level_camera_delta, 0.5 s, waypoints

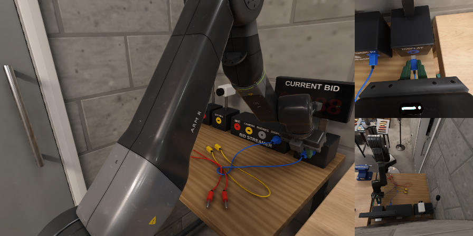R 408 361 583, 46 82 35, 61 0 -79, 16. Base. Camera 420, -2 35 94, 100 5 0

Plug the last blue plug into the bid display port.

R510500508500500500493 B500500500
